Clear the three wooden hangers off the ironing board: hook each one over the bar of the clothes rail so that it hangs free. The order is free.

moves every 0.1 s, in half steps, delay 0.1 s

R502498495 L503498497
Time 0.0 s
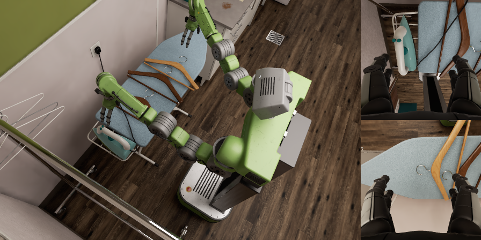C562 R542787555500600500449500414126t518426647i518574647m482574647r482426647e580743489 L440787412500600500551500586126t518574647i518426647m482426647r482574647e505746374

hold
hold
L502500495
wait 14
R501500493 Lt500499500i500501500m500501500r500499500
R503512481500504500500t500506500i500494500m500494500r500506500 L508502499500492500500t500494500i500506500m500506500r500494500
R504526468500510500500t500512500i500489500m500489500r500511500 L513508501500484500500t500488500i500512500m500512500r500488500
R505540455500514500500t500511500i500489500m500489500r500511500 L519512503500476500500t500489500i500512500m500512500r500488500
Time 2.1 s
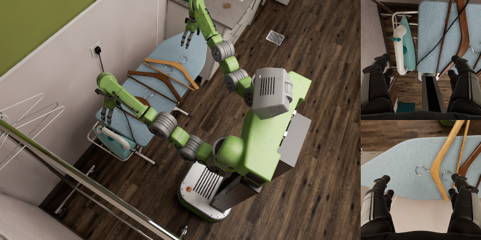C562 R543790553500600500447500415124t518430647i518570647m482570647r482430647e581744488 L441788413500600500547500588124t518570647i518430647m482430647r482570647e505746374

R506548446500518500500t500509499i500490499m500490499r500511499 L521514504500472500500t500491500i500511500m500511500r500489500
R507558437500520500500t500506500i500489500m500489500r500511500 L526516505500468500500t500494500i500511500m500511500r500489500
R509564432500522500500t500505500i500489500m500489500r500511500 L526518505500464500500t500495500i500511500m500511500r500489500
R508568430500522500500t500506500i500488500m500488500r500512500 L526520507502462499500t500495500i500511500m500511500r500489500
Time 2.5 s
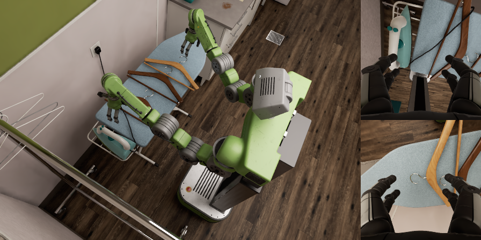C562 R544801541500600501436500423098t518442647i518556647m482556647r482445647e583759479 L446791414500600500526500597097t518558647i518445647m482445647r482555647e508751375

R508568430499524498500t500507500i500489498m500489498r500511498e515560446 L526520507500462500500t500493499i500511497m500511497r500489497
R508568430497524499500t500508500i500489493m500489493r500511493e517550446 L527520508500464500500t500492500i500511493m500511493r500489493e513524506
R505566433498522501500t500508500i500488488m500488488r500512487e518550449 L527520508500464500500t500491500i500512488m500512488r500488488e516518502
R506560441500520500500t500508498i500487486m500487486r500512486e507530475 L527520508500462500500t500491498i500512487m500512487r500488487e516516502
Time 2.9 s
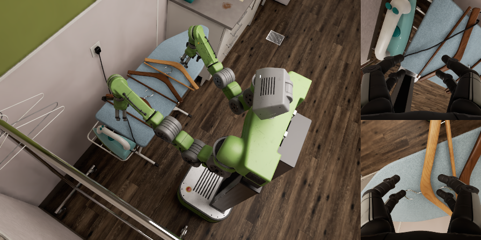C562 R545817526500600501423500436074t518450647i518541643m482541643r482459643e588774466 L451796417500600500498500600074t518549647i518460642m482460642r482540642e511758375

R506550450499516498500t500509494i500496493m500496493r500504493 L527518508500462500500t500491493i500504493m500504493r500496493e516516502
R505540459500512500500t500509491i500496495m500496495r500504496e502522484 L527518508500464500500t500491490i500503495m500503495r500497495e516516502
R506532467498510501500t500510488r500502498 L527520508500464500500t500490488i500502498m500502498r500498498e516516502
R503514480t500511493i500497499m500497499r500503499e505510491 L525516509500462500500t500490495i500504498m500504498r500496498e515516500
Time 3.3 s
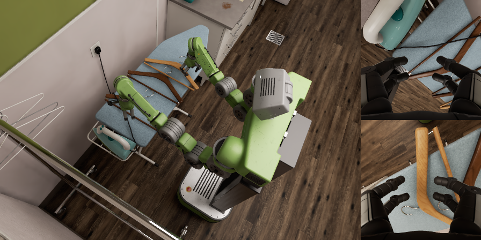C562 R546827516500600500416500445053t518462639i518532632m482532632r482468632e592782457 L457800419500600500469500595053t518537639i518468632m482468632r482532632e515762375

R503506490500502500500t500511500i500487495m500487495r500513495 L526520507500462500500t500491500i500514494m500514494r500486494e513518501
Rt500497501i500499500m500499500r500501500 L527518508500464500500t500503502i500501500m500501500r500499500e515516500
R502498499t500498495i500502500m500502500r500498500e497498503 L527520508500464500500t500501495i500497501m500497501r500503501e514518503
Rt500499495i500504501m500504501r500496501 L527518508502462499500t500500495i500497501m500497501r500503501e513516501
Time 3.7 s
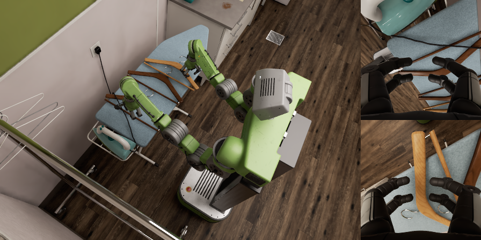C562 R546829515500600500415500447040t518469636i518525629m482525629r482475630e593784455 L462805422500600500443500582040t518531636i518475629m482475629r482525629e520765375

Rt500502496i500503501m500503501r500497501e497496503 L527518508502462499500t500498496i500497501m500497501r500503501e513516501
L526520507500462500500e514514503
L525520507500464500500e514514503
Ri500501500m500501500r500499500 L527520508500464500500e514512503
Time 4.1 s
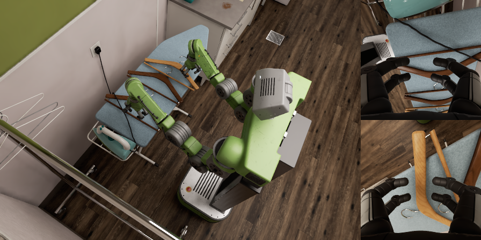C562 R546828515500600500415500447043t518470631i518529631m482529631r482471631e593783455 L468810424500600500422500563043t518530631i518471631m482471631r482529631e524769375

L527518508500462500500r500501500e512514504
L525518507500462500500
L525518509500464500500
L527520508501464497500e512514502
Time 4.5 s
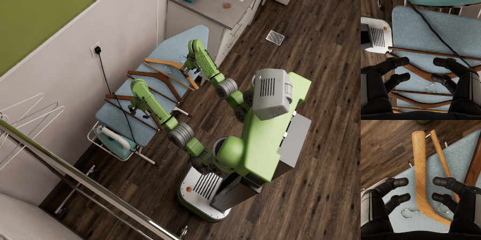C562 R546828515500600500415500447044t518470631i518530631m482530631r482470631e593783455 L473814426499600500408499538043t518530631i518471631m482471631r482530631e527773375

L526520507502462499500e513514501
L526518507500462500500
L527518508500462500500
L525518509500464500500
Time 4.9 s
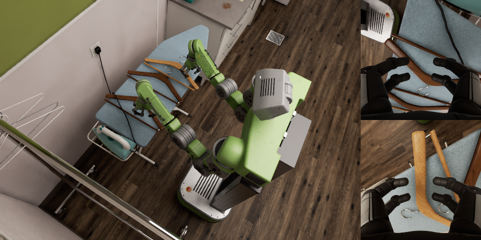C562 R546828515500600500415500447044t518470631i518530631m482530631r482470631e593783455 L479818429500600500401500510043t518530631i518471631m482471631r482530631e531777375

L525520507500464500500
L525520507500462500500e512514502
L527520508502462499500
L527518508502464499500
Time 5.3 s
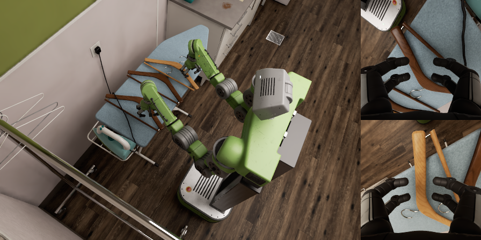C562 R546828515500600500415500447044t518470631i518530631m482530631r482470631e593783455 L484823431499600500402499481043t518530631i518471631m482471631r482530631e534782376

L526518507500464500500
L522516506500468500500
L519516505500472500500
L517512504500476500500
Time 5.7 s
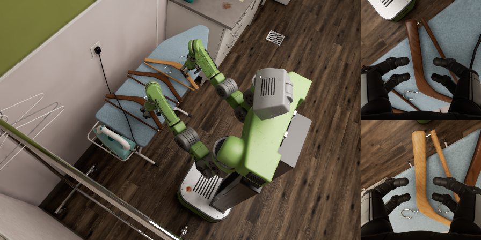C562 R546828515500600500415500447044t518470631i518530631m482530631r482470631e593783455 L490827433499600500410500457043t518530631i518471631m482471631r482530631e536786376

L512508502500482500500
L506502500
L504500498
hold
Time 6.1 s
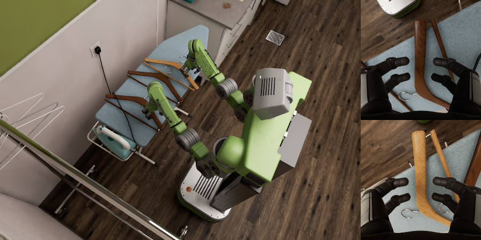C562 R546828515500600500415500447044t518470631i518530631m482530631r482470631e593783455 L492829434499600500415499447043t518530631i518471631m482471631r482530631e538789376

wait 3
R500498496 L500498496
R502496495 L502496495
R502496495
hold
hold
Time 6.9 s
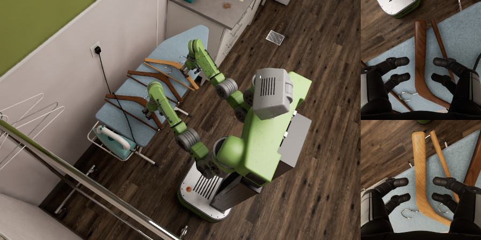C562 R546828514500600500415500447044t518470631i518530631m482530631r482470631e593783455 L492829434499600500415499447043t518530631i518471631m482471631r482530631e538789376

R501520497 L500522500501500497500
R501544497 L502546504
R501554497 L503554503
R501552497500502500500 L503552501
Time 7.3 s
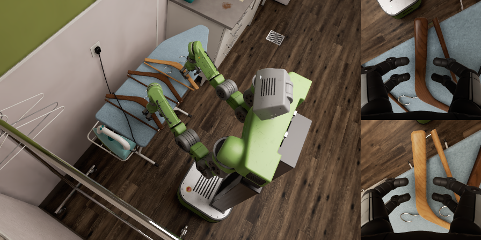C562 R547832514500600500415500447044t518470631i518530631m482530631r482470631e593786455 L492832434501600500415500447043t518530631i518471631m482471631r482530631e538792376

R503544497 L502544499
R503530497 L502532499
R501514497 L501516497
hold
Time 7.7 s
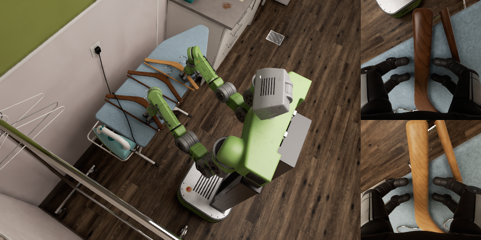C562 R547843514500600500415500448044t518470631i518530631m482530631r482470631e594792454 L492844435501600500415501447043t518530631i518471631m482471631r482530631e538797376

Li500499500m500499500
hold
Rt500504500i500497500m500497500r500503500 Lt500496500i500503500m500503500r500497500
Rt500506500i500495500m500495500r500505500 Lt500494500i500505500m500505500r500495500
Ri500495500m500495500r500505500
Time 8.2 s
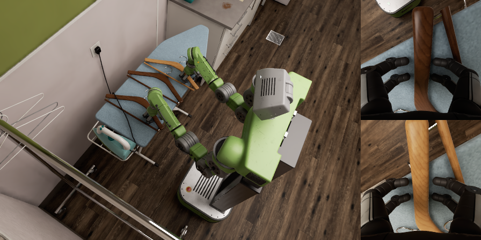C562 R547844514500600500415500448041t518472631i518529631m482529631r482471631e594792454 L492844435500600500415500447041t518528631i518471630m482471631r482529630e538798376

Rt500503500i500495500m500495500r500505500 Li500505500m500505500r500495500
Ri500495500m500495500r500505500 Li500505500m500505500r500495500
Rt500502500i500495500m500495500r500505500 Lt500498500i500505500m500505500
Rt500502500i500495500m500499500r500501500 Lt500498500i500500501m500500501r500500501
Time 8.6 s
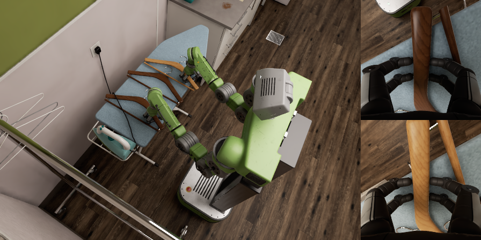C562 R547844514500600500415500448031t518476631i518523631m482523631r482477631e594792454 L492844435500600500415500447031t518524631i518477631m482477631r482524630e538798375

Rt500501498i500494497m500494497r500506497 Lt500501500i500501500m500501500r500499500
Rt500509495i500484491m500483491r500517491 Lt500494497i500512495m500512495r500488495
Rt500516491i500475484m500474484r500527484 Lt500487493i500522488m500522488r500477488
Rt500517491i500474483m500473483r500529482 Lt500482490i500528482m500528482r500471482
R501498497r500527484 Li500526484
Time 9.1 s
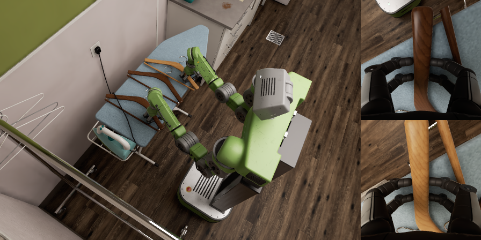C562 R547844514500600500415500448027t518477629i518520630m482521630r482478630e594792454 L492844435500600500415500447028t518523630i518479630m482479630r482523630e538798375

R501496497i500475485m500474485r500527484 L503496497t500484491m500526484r500472483
R501484497 L503484497r500473484
R501472497 L507470497
R501460497 L528472495
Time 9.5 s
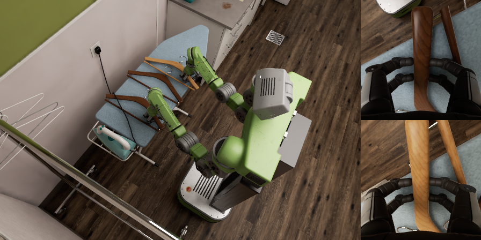C562 R546843514500600500415500448025t518479629i518520629m482520629r482479629e594791454 L492843435501600500415501447025t518521629i518480629m482480629r482521629e538797375

R501452497 L548480491
R503454497 L558486489
R501460497 L563492492
R501476497 L563496492
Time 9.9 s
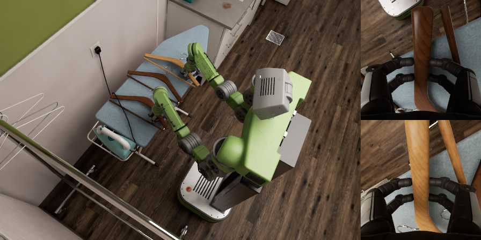C562 R547834515500600500415500448025t518478629i518520629m482520629r482479629e593787455 L501839434501600500415501447025t518521629i518481629m482481629r482522630e543797373

L563496490
L563496492
L562494492
L559484491
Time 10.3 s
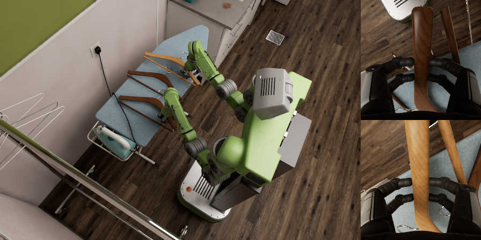C562 R547831515500600500415500448025t518478629i518520629m482520629r482479630e593785455 L515838433501600500415501447025t518521629i518481629m482481629r482522630e551799368

R500496496 L552472490
L536464492
L520464496
L507476497i500524486m500525485r500473482
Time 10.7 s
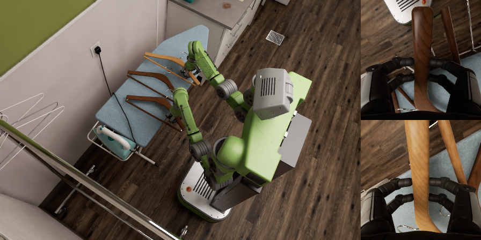C562 R547831514500600500415500448025t518478629i518520629m482520629r482479630e593785455 L526833431500600500415500447025t518521629i518481629m482481629r482522630e556797365

R499498498
L501498497
hold
L498496496503498501500
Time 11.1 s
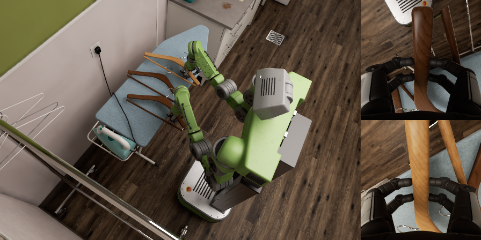C562 R546831514501600500415500448025t518478629i518520629m482520629r482479630e593785455 L527830431501600500415501447025t518521629i518481629m482481629r482522630e556795365

L489486489506494504500
L477474481511490506500e499500481
L466464475516486508500e499496472
L460458471522484511500e500500468
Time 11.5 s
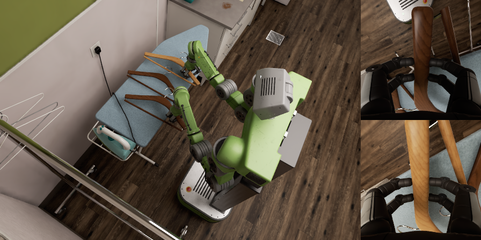C562 R547831514500600500415500448025t518478629i518520629m482520629r482479630e593785455 L524828430499600504417501444025t518521629i518481629m482481629r482522630e556795363

L452450468524480512500
L450446466524478512500
L447444465524478512500
Ri500476487r500527483 L444444464525476514500
